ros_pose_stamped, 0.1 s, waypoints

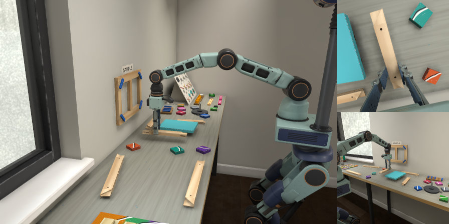R 685 165 862, 0 1 -100, -17 98 1, 33. Base. Camera 136 1429 1362, 34 -90 -28, -93 -36 1
pose: {position: {x: 0.6847, y: 0.1654, z: 0.8618}, orientation: {x: 0.087, y: -0.996, z: -0.007, w: 0.001}}
gripper: {position: 0.0330}
base: {forward: 0.0000, left: 0.0000, turn_left: 0.000}

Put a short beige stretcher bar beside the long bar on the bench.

pose: {position: {x: 0.6723, y: 0.1739, z: 0.9007}, orientation: {x: 0.170, y: -0.985, z: -0.003, w: 0.002}}
gripper: {position: 0.0236}
